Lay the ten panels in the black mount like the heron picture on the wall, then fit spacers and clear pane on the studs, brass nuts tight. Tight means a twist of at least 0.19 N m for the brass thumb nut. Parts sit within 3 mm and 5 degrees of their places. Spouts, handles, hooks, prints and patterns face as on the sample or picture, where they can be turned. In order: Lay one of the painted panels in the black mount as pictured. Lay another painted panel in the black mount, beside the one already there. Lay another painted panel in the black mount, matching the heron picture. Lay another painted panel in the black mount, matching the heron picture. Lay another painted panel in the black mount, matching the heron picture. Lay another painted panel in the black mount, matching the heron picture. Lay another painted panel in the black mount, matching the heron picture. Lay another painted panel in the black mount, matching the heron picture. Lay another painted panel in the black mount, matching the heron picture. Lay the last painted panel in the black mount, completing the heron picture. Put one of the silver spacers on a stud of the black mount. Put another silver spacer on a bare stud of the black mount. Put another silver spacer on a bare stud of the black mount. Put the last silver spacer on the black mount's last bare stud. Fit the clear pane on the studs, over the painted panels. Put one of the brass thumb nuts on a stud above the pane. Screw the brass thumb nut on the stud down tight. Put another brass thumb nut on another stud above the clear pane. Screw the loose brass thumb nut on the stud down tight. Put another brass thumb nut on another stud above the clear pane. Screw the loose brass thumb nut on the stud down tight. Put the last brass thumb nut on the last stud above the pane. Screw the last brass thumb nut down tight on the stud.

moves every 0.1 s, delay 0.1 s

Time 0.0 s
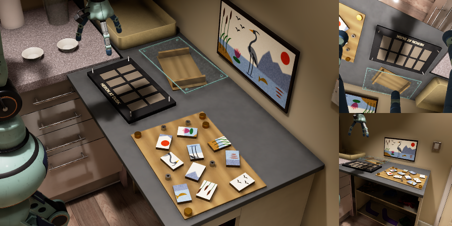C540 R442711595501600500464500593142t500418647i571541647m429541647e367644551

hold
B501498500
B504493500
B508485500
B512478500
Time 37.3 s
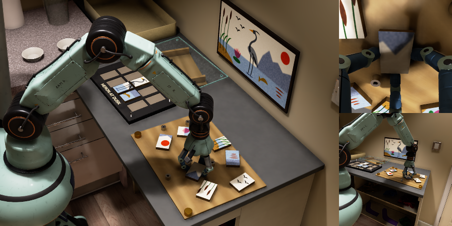C540 R522789522500600500443500582046t500467646i527518646m476513645e456671527

hold
R500491500i493491497
R499481502
R495470512500502500500
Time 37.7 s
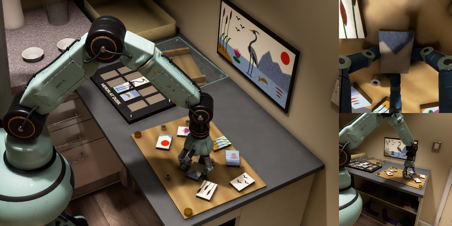C540 R522788522500600500443500582046t500467647i527518646m476513645e455671527

R490466526500504501500
R484476542500506502500
R480491553500507502500i493490497m504498499
R478499558500508502500
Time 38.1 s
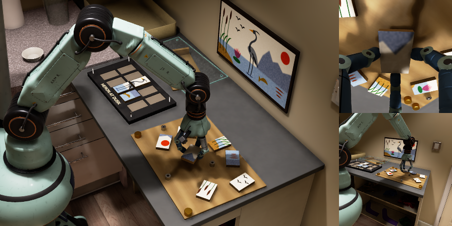C540 R518776533499600500448500585046t500467647i527517646m477513645e447664532

R477500559500508502500
R477500558500508502500
R477500559501508502500
R477501559501508502500
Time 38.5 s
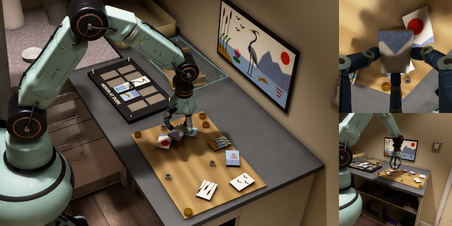C540 R507775562497600500460499592046t500467647i528517647m477514645e441661544

R478501559501508502500
R478500558501508502500
R477500559501509502500
R478500558501509501500
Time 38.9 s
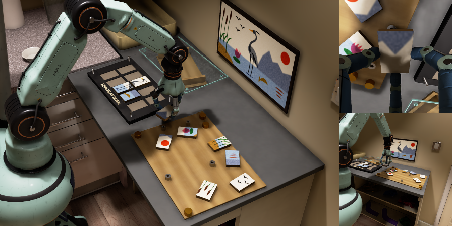C540 R498775584495600501470498595046t500467647i528517647m477514645e439662551

R478500559501508501500
R478500559501508502500
R478501558501508502500i493490497m501499500
R479506554501508502500m502499499
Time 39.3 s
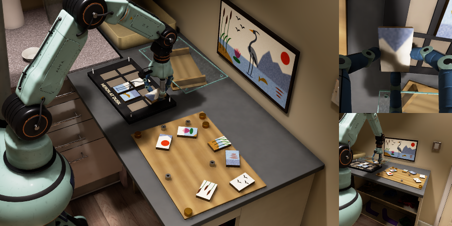C540 R487775613493600502484497599044t500467647i528517647m480512645e437666565

R481512548501507501500m501500500
R488516530501504501500m502499499
R495517513m500500499
R500510502501501500500
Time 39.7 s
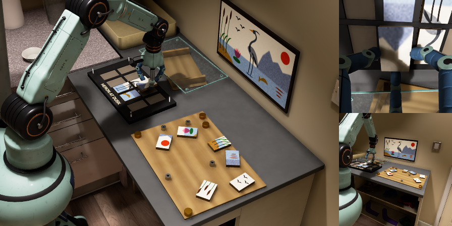C540 R480780630491600503492497600044t500467647i528517647m480512645e438671573

R501503500
R500500500501500500500
Rm501499500
hold
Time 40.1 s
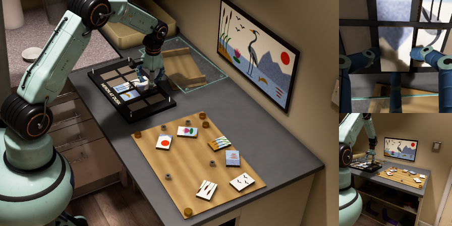C540 R480782631491600504493495600044t500467647i528517647m480512644e438672574

R501500499
R502501499499500502500
R503501500498501503500
R504501501498502504500
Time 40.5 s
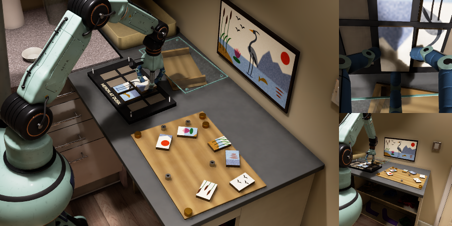C540 R480783631490599504493496600043t500467647i528517647m480512644e439673574

R504502500498502504500
R502505500
R501506500
R500507500
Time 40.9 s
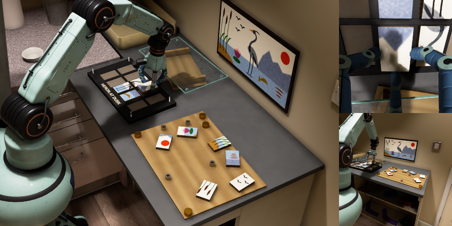C540 R482784631485599501496498600043t500467647i528517647m480512644e442677576

R500506500
R500504500
hold
R501500500
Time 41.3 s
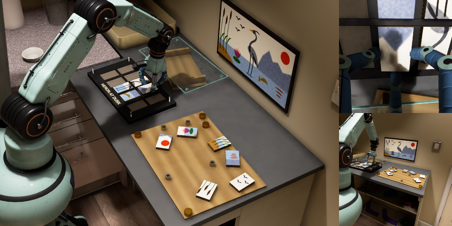C540 R482786631485599501496498600043t500467647i528517647m480512644e442677576

R502500500
R502500500
hold
hold
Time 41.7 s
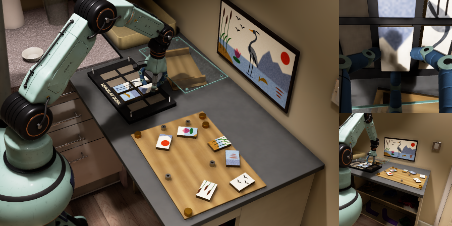C540 R482786631485599501496498600043t500467647i528517647m480512644e442678576

Rt500504499i496495499
Rt500499500i499500500
Rt500498500i502501500m498501500
Rt500496500i503501500m496502500
hold
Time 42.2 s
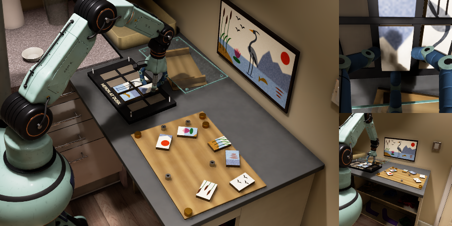C540 R482786631486599501496498600046t500466647i530518647m480512644e442678576

Rt500499500
Rm495503501
Ri500500499m494503502
R500496500500500499500m494503502
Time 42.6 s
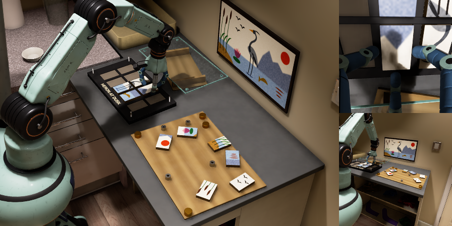C540 R482786631486599501496498600052t500464647i532519647m476514644e442678576

R500488499500500496500m494503502
R505480491499499492500
R513474478499499490500
R522477465499500491500
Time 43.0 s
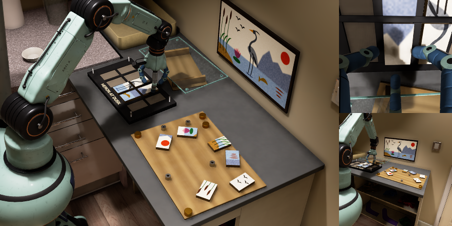C540 R484780628494600501495499600056t500464647i532519646m469518646e438671571

R529488454
R534498449500499499500
R534501448
R534500448499499500500
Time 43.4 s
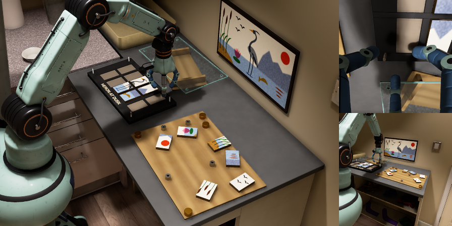C540 R497776608500600501494499600057t500464647i532519646m469518646e441667561

R533500448499499500500
R534500448
R534500448500499500500
R534500448
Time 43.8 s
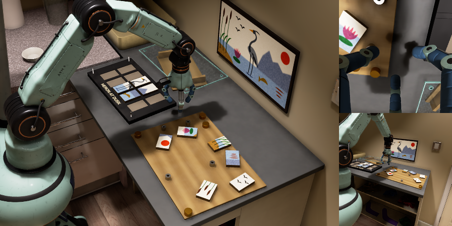C540 R510775588499600500493500600057t500464647i532519646m469518646e445667554

R534500448
R534500449499499499500
R533500449
R533500449
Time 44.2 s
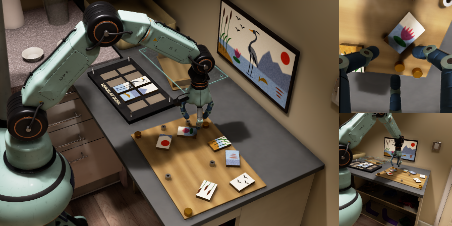C540 R525775565499600501491499600057t500464647i532519646m469518646e453671545

R534501448500499500500
R534501449
R534500448
R534500448499499499500
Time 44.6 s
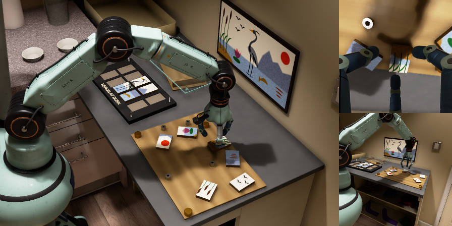C540 R540775542499600501490499600057t500464647i532519646m469518646e461678535

R534501448
R533503450
R531507453500499499500
R524512464
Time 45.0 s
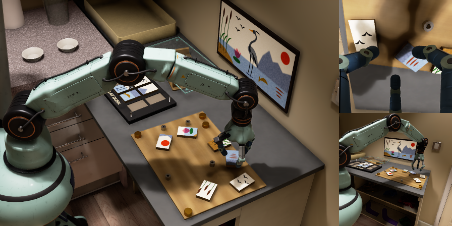C540 R556776517499600500489500599057t500464647i532519646m469518646e474696522

R513516481
R505513494
R501506499
hold
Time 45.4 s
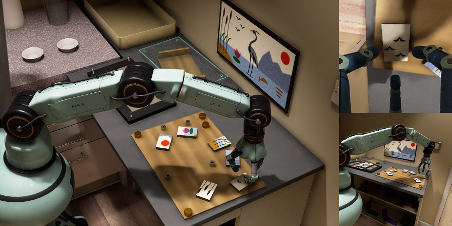C540 R561782509500600500488500599057t500464647i532519646m469518646e477703519

hold
hold
R499507500t500498500i501500500m498501500
R498514501
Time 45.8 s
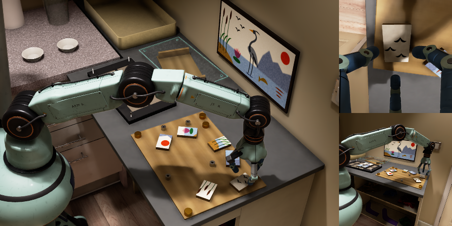C540 R561782509500600500488500599057t500464647i532519646m469518646e477703519

R498517501
R499515500
R499510500
hold
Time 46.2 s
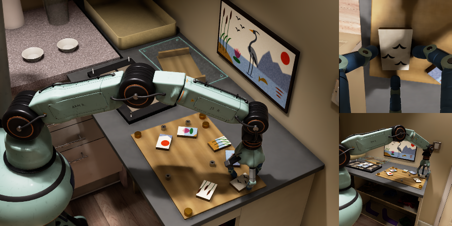C540 R560788509500600500488500599059t500462647i532519646m467519647e477704519

hold
Rt500507500i495497500m505497500
Rt500513500i490494500m510494500
Rt500513500i490494500m510494500
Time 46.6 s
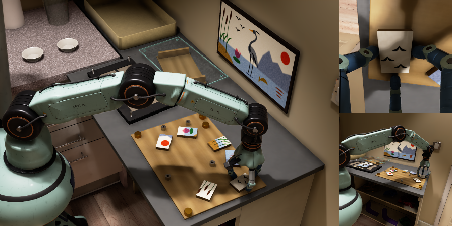C540 R560789509500600500488500599054t500465647i530517646m469517646e477704519

Rt500502499i499499500m502499500
Rt500503497i495494497m502499498
Rt500506496i491491495m505498497
hold
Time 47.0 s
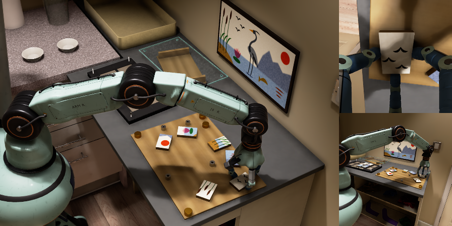C540 R560789509500600500488500599047t500468646i528518646m475514646e477704519

Ri493493497m504499499
Rm503499499
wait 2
R500492500
R499483502i493492497
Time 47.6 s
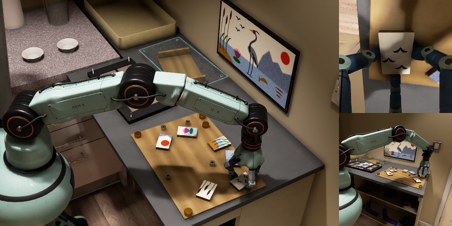C540 R560789509500600500488500599047t500468646i528518646m475514645e477704519

R494472509499500500500
R487466520
R478475534
R470489545499501501500
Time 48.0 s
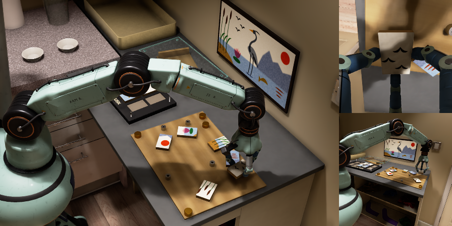C540 R557777515501600499488501599047t500468646i529518646m475514645e473696522

R467497550i494491497m503500499
R467499551499501500500
R467500551499501500500
R467500550
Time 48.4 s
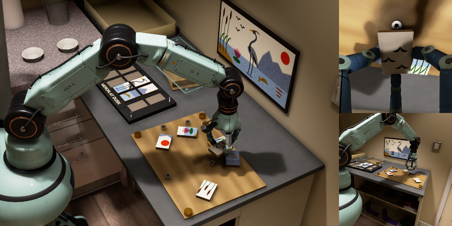C540 R542775537501600498490502599047t500468646i530517646m476515645e464680533

R467500550499501501500
R467500549m501499500
R467500550
R467499550500500501500
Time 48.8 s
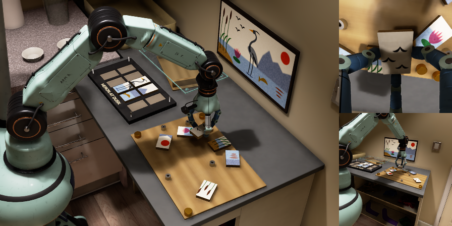C540 R526776562500600496491504600047t500468646i530517646m476515645e453671545

R468499550499501501500
R468500550
R467501550499501500500
R467500550
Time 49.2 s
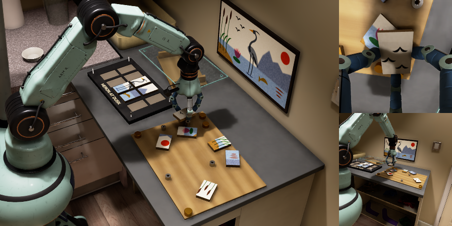C540 R514776581500600495492505600047t500468646i530517646m476515645e448668552

R467499550
R467500550500501501500
R467500550499501501500
R467500550
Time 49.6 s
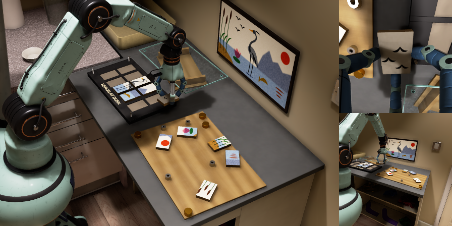C540 R499776603500600493494507600047t500468646i530517646m476515645e442667561

R468500550500501500500i492492497m500499500
R467500550
R468500550499501500500
R467500551
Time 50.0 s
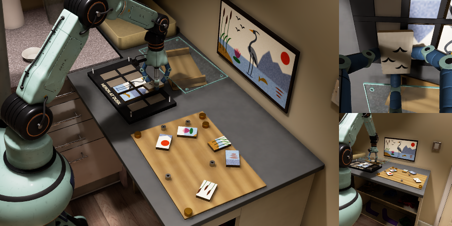C540 R483775628500600492495508600047t500468646i529517646m475514646e436671574

R467501550
R468502549500500501500
R471506545500501501500
R475512539500501500500
